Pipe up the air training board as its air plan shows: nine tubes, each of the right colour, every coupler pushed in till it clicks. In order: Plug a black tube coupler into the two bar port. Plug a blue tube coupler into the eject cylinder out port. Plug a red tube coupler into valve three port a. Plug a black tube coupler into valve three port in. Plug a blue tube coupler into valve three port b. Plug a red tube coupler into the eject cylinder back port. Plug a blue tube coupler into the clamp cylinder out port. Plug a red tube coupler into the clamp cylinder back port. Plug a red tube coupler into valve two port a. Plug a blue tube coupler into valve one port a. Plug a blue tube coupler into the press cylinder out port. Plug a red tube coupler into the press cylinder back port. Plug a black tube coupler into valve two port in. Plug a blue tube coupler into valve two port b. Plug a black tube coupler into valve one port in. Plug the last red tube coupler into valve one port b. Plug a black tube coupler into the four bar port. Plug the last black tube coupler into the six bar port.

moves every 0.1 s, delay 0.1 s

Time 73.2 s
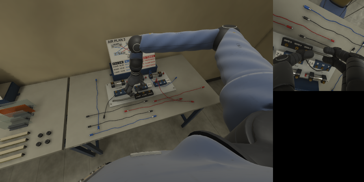C553 R494669371498599489423491437024t500476658i515523660m485522660e605570380 E484553

R476500488497465499500e457461517
R476500487497465501500e454448516
R475501486497463502500e449440512
R475501487497462504500e452446507
R475500487497463505500e463468504
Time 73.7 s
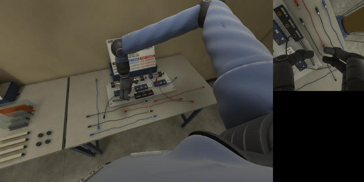C553 R482670365507599485481487403024t500476658i515523660m485522660e577546389 E484553

R476502487497463506500e470491502
R475504486497463506500e472501502
R473504485497463506500e471500502
R472505484497463506500e473505502
R471506484497462506500e472511501
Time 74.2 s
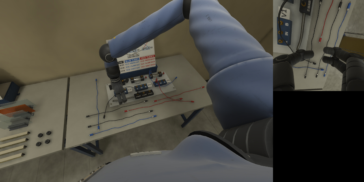C553 R468673358507598484551483415024t500476658i515523660m485522660e557537391 E484553

R470508484497462506500e469509500
R468509483498463507500e465505498
R465514482498463507500e461507497
R462520480498464506500e456511496
R462525479498466506500e455514494
